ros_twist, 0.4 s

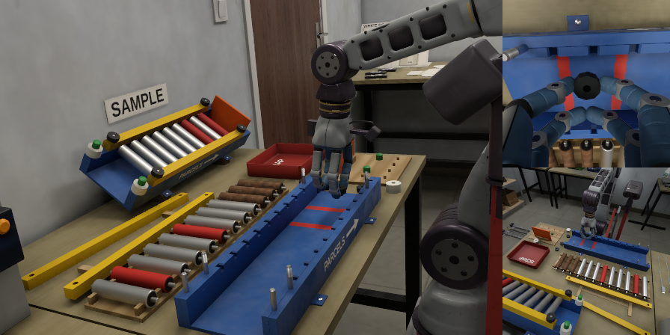R 546 -23 73, 10 0 -100, 0 100 0, 23, tips 18 -18 147, 18 21 146, -18 6 142, -18 -7 142. Camera 205 887 434, 48 -83 -30, -88 -47 -10

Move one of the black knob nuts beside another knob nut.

twist: {linear: {x: 0.054, y: -0.189, z: -0.046}, angular: {x: 0.00, y: 0.00, z: 0.00}}
gripper: {position: 0.009}
thumb: {thumb_x: 0.000, thumb_y: -0.019, thumb_z: 0.007}
index: {index_x: 0.000, index_y: 0.029, index_z: 0.011}
middle: {middle_x: 0.000, middle_y: 0.025, middle_z: 0.008}
ring: {ring_x: 0.000, ring_y: -0.025, ring_z: 0.008}
